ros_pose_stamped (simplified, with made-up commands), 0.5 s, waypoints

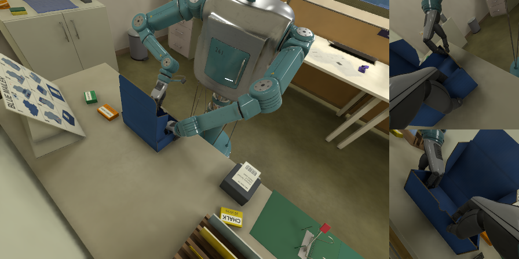R 403 -184 58, 10 1 -99, 99 10 10, 0, tips 17 42 124, 21 54 125, 2 51 124. L 478 -22 19, 0 0 -100, 12 99 0, 4, tips 16 -36 123, 22 -55 125, 4 -55 124. Base. Camera 902 276 728, -58 -27 -77, -56 81 15
right_pose: {position: {x: 0.4028, y: -0.1837, z: 0.0584}, orientation: {x: 0.672, y: 0.739, z: 0.038, w: 0.033}}
right_gripper: {position: 0.0000}
right_thumb: {thumb_x: 0.0165, thumb_y: 0.0416, thumb_z: 0.1235}
right_index: {index_x: 0.0207, index_y: 0.0537, index_z: 0.1246}
right_middle: {middle_x: 0.0016, middle_y: 0.0506, middle_z: 0.1237}
left_pose: {position: {x: 0.4781, y: -0.0217, z: 0.0194}, orientation: {x: 0.062, y: 0.998, z: -0.001, w: 0.001}}
left_gripper: {position: 0.0039}
left_thumb: {thumb_x: 0.0159, thumb_y: -0.0360, thumb_z: 0.1229}
left_index: {index_x: 0.0217, index_y: -0.0548, index_z: 0.1245}
left_middle: {middle_x: 0.0042, middle_y: -0.0552, middle_z: 0.1241}
base: {forward: 0.0000, left: 0.0000, turn_left: 0.000}

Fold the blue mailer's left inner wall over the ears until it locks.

right_pose: {position: {x: 0.4022, y: -0.1656, z: 0.0580}, orientation: {x: 0.672, y: 0.739, z: 0.033, w: 0.029}}
right_thumb: {thumb_x: 0.0205, thumb_y: 0.0775, thumb_z: 0.1018}
right_index: {index_x: 0.0197, index_y: 0.0300, index_z: 0.1113}
right_middle: {middle_x: 0.0045, middle_y: 0.0405, middle_z: 0.1184}
left_pose: {position: {x: 0.4776, y: -0.0017, z: 0.0194}, orientation: {x: 0.063, y: 0.998, z: -0.002, w: -0.001}}
left_gripper: {position: 0.0000}
left_thumb: {thumb_x: 0.0197, thumb_y: -0.0688, thumb_z: 0.1054}
left_index: {index_x: 0.0191, index_y: -0.0313, index_z: 0.1119}
left_middle: {middle_x: 0.0051, middle_y: -0.0437, middle_z: 0.1178}
base: {forward: 0.0006, left: 0.0001, turn_left: 0.000}
